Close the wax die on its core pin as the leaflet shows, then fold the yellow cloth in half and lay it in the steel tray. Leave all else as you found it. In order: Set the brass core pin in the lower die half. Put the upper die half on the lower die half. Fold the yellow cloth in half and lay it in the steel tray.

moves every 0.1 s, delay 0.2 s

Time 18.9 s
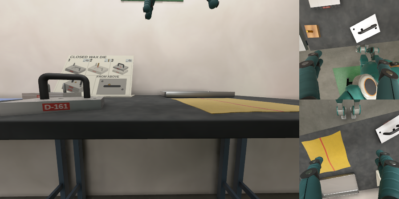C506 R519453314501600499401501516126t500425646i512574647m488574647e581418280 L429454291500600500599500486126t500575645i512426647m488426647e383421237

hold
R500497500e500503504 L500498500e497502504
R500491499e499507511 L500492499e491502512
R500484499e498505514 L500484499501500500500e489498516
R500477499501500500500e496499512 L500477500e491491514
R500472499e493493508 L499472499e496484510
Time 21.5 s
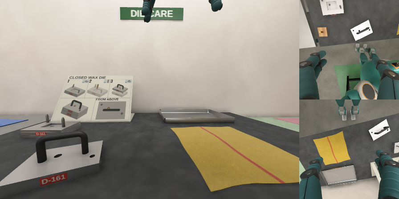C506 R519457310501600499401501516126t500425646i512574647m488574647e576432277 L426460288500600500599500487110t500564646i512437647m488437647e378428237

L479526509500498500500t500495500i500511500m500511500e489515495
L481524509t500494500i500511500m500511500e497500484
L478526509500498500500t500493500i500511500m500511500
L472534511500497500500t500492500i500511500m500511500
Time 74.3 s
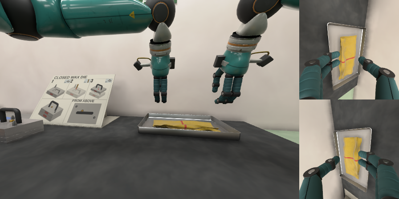C506 R563506338509582557487557419045t500469645i512530647m488530647e619462262 L513506346509582556513443581045t500532645i512470647m488470647e433462306

hold
hold
hold
hold
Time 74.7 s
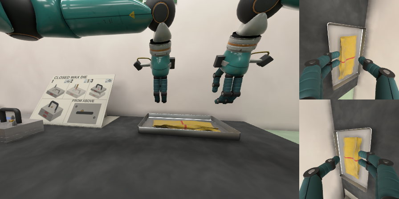C506 R563506338509582557487557419045t500469645i512530647m488530647e619462262 L513506346509582556513443581045t500532645i512470647m488470647e433462306

done
